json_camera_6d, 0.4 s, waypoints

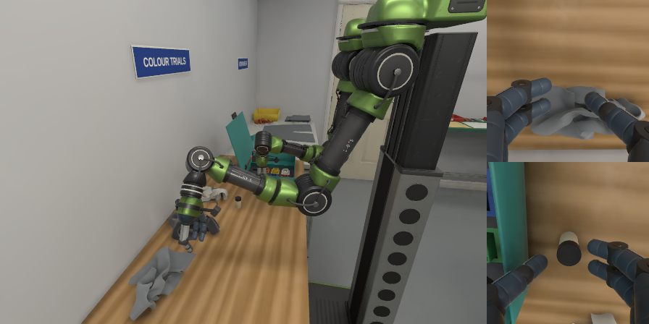R 88 92 1250, 0 92 38, -3 38 -92, 40, tips 0 -29 145, 12 28 147, -12 28 146. L -143 231 733, 1 92 38, -30 37 -88, 33, tips 0 26 145, 12 -25 146, -12 -24 146. Base. Camera 1494, 0 -92 -38
{"right": {"position": [0.088, 0.092, 1.250], "rotation": [1.000, 0.010, -0.028, -0.030, 0.384, -0.923], "gripper": 0.040, "thumb": [0.000, -0.029, 0.145], "index": [0.012, 0.028, 0.147], "middle": [-0.012, 0.028, 0.146]}, "left": {"position": [-0.143, 0.231, 0.733], "rotation": [0.955, 0.105, -0.279, -0.298, 0.366, -0.882], "gripper": 0.033, "thumb": [0.000, 0.026, 0.145], "index": [0.012, -0.025, 0.146], "middle": [-0.012, -0.024, 0.146]}, "base": [0.000, 0.000, 0.000]}

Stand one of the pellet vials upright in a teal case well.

{"right": {"position": [0.087, 0.109, 1.257], "rotation": [0.999, 0.010, -0.032, -0.033, 0.384, -0.923], "gripper": 0.040, "thumb": [0.000, -0.029, 0.145], "index": [0.012, 0.029, 0.147], "middle": [-0.012, 0.028, 0.147]}, "left": {"position": [-0.143, 0.231, 0.733], "rotation": [0.955, 0.105, -0.279, -0.298, 0.367, -0.881], "gripper": 0.033, "thumb": [0.000, 0.026, 0.146], "index": [0.012, -0.024, 0.146], "middle": [-0.012, -0.025, 0.146]}, "base": [0.000, 0.000, 0.000]}
